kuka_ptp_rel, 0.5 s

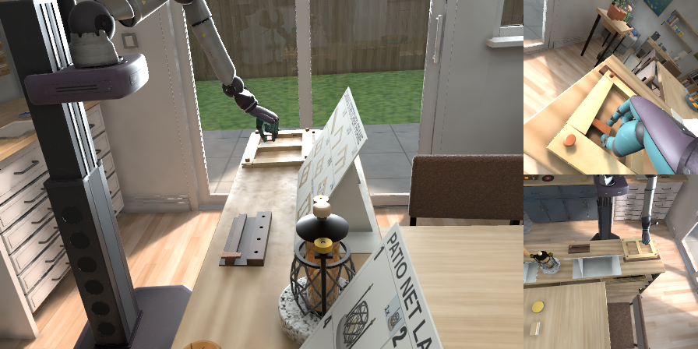R joints -52 78 -15 87 60 -17 -8, 510 296 16, 0 0 -100, 100 -3 0, 7, tips 15 32 124, 16 62 125, 7 45 66, -10 42 59, -22 41 53. Torso joints 916. Base. Camera 518 -1178 552, -3 91 -42, 100 0 -7

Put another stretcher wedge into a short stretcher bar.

PTP_REL {A1 -2.66, A2 0.81, A3 -2.13, A4 -1.58, A5 5.27, A6 1.98, A7 -2.53}
GRIP(0.0)
